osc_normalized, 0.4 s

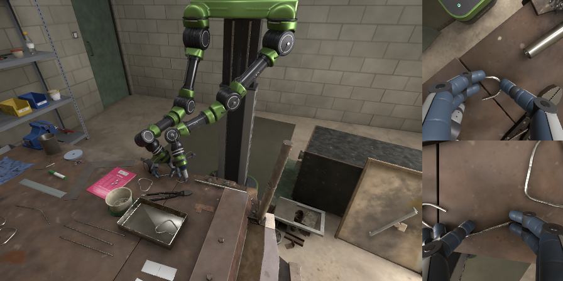R 575 -238 857, 5 0 -100, 29 -96 1, 53, tips 0 -37 146, 12 33 146, -12 34 147. L 561 -130 856, -4 3 -100, 66 75 0, 25, tips 0 19 144, 12 -20 145, -12 -27 146. Camera 1288 271 1628, -79 -27 -55, -32 95 0

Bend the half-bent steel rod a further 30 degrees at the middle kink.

[0.031, -0.004, 0.062, -0.006, -0.001, -0.124, 0.08, 0.000, 0.012, -0.002, 0.000, 0.000, 0.000, 0.000, 0.000, 0.000, 0.004, -0.009, 0.069, -0.109, 0.056, -0.046, 0.38, 0.000, 0.063, 0.012, 0.000, -0.054, 0.008, 0.000, -0.025, 0.007]
